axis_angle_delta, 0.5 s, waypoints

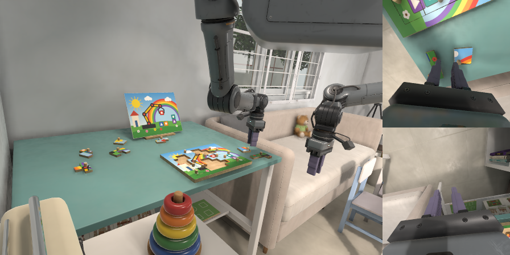R 290 -136 72, 0 0 -100, -81 59 0, 28. L 517 98 64, 0 0 -100, 91 42 0, 28. Base. Camera -552 104 408, 92 27 -27, 30 -95 8

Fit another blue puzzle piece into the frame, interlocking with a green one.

right position: 0.1 0.0 0.0; rotation: 0.07 0.51 0.86 0.5
left position: 3.5 1.4 -2.1; rotation: 0.42 -0.89 0.18 0.2
base: 0.0 0.0 0.0
